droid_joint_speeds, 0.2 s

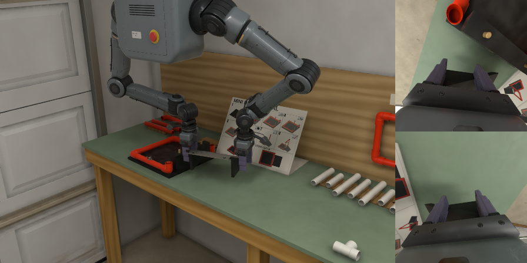R joints 33 51 -96 109 -38 -47 17, 226 -217 108, 7 3 -100, -95 -30 -7, 64. L joints 0 23 -70 103 -26 -82 23, 148 29 111, 6 5 -100, 96 28 7, 64. Torso joints 769. Base. Camera -1080 -1159 873, 69 64 -36, 67 -74 -4

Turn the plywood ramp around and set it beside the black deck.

[-0.27, 0.09, 0.06, 0.12, 0.23, -0.19, 0.51, 0.32, -0.02, -0.03, 0.33, -0.02, -0.49, 0.04, -0.54, 0.32, 0.000, 0.000, 0.000, 0.00]
